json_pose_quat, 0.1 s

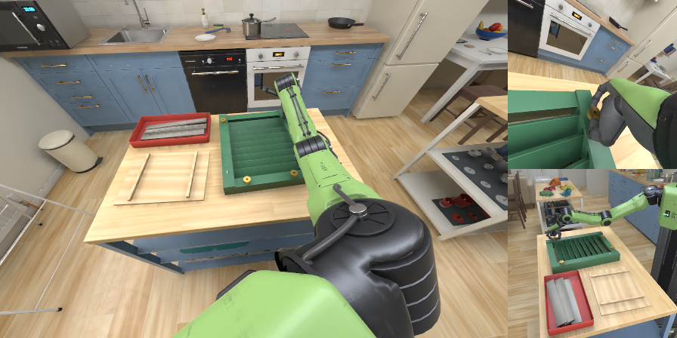R 604 -575 53, 0 0 -100, 43 -90 0, 7, tips 12 33 107, 23 64 109, 6 44 71, -10 41 64. Base. Head -35 52. Camera 111 -43 541, 51 -35 -79, -57 -82 0
{"arm": {"position": [0.604, -0.575, 0.053], "rotation": [0.001, 0.976, 0.220, -0.001], "gripper": 0.007, "thumb": [0.012, 0.033, 0.107], "index": [0.023, 0.064, 0.109], "middle": [0.006, 0.044, 0.071], "ring": [-0.010, 0.041, 0.064]}, "base": [0.000, 0.000, 0.000], "head": [-0.609, 0.906]}

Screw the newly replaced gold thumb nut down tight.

{"arm": {"position": [0.605, -0.575, 0.052], "rotation": [0.000, 0.976, 0.220, 0.000], "gripper": 0.000, "thumb": [0.019, 0.036, 0.105], "index": [0.019, 0.060, 0.107], "ring": [-0.010, 0.041, 0.063]}, "head": [-0.608, 0.906]}
